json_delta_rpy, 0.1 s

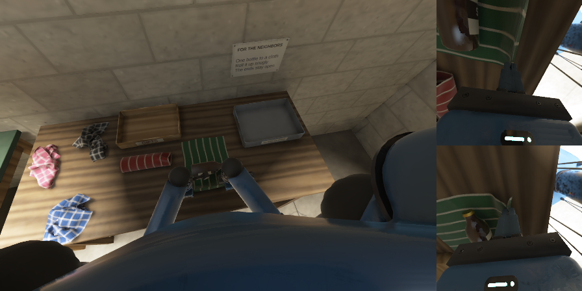R 312 -101 71, 4 1 -100, -100 0 -4, 2. L 315 80 70, 4 0 -100, -100 1 -4, 2. Base. Camera 94 -12 865, 47 -9 -88, -19 -98 0

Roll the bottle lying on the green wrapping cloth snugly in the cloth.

{"right": {"position": {"x": 10.4, "y": 0.3, "z": 8.0}, "grip": 0.04}, "left": {"position": {"x": 10.1, "y": -0.2, "z": 7.8}, "grip": 0.04}}
